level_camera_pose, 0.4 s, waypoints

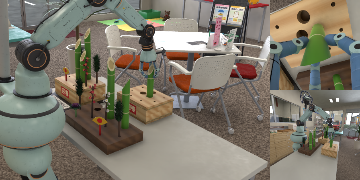R 105 636 1711, 15 98 9, -18 11 -98, 29, tips 0 -19 145, 23 13 146, -18 11 145. Base. Camera 862, 1 39 92, 100 -4 0
R526659678515598509482511402029t500500500i500500500m500500500 B500500500

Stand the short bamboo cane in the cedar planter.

R526660678515598509482511402027t500499500m500501500
